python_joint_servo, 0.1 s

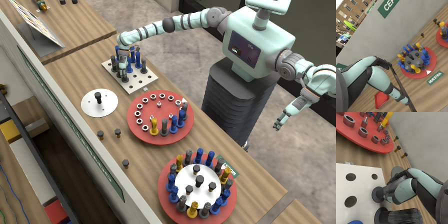R joints 31 57 -15 63 109 -78 -30, 523 -456 82, 0 0 -100, 77 64 0, 18, tips 12 24 104, 20 54 105, 6 54 105. L joints -5 102 47 109 133 -107 60, 361 420 459, 0 0 -100, -100 0 0, 81, tips 13 10 103, 18 -89 104, 3 -90 105. Torso joints 338. Base. Camera 1099 582 1291, -40 -44 -80, -78 63 4
right.servo_j([0.541, 0.999, -0.262, 1.106, 1.906, -1.354, -0.518])
right.gripper.move(0.018)
right.move_thumb(0.012, 0.024, 0.104)
right.move_index(0.020, 0.054, 0.105)
right.move_middle(0.006, 0.054, 0.105)
left.servo_j([-0.093, 1.776, 0.812, 1.897, 2.325, -1.863, 1.042])
left.gripper.move(0.081)
left.move_thumb(0.013, 0.010, 0.103)
left.move_index(0.018, -0.089, 0.104)
left.move_middle(0.003, -0.090, 0.105)
torso.move(0.338)
base.move(0.000, 0.000, 0.000)

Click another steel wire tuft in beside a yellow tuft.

right.servo_j([0.561, 1.060, -0.258, 1.175, 1.949, -1.408, -0.428])
right.gripper.move(0.003)
right.move_thumb(0.014, 0.043, 0.098)
right.move_index(0.018, 0.043, 0.102)
right.move_middle(0.005, 0.046, 0.102)
left.servo_j([-0.093, 1.773, 0.814, 1.898, 2.326, -1.867, 1.044])
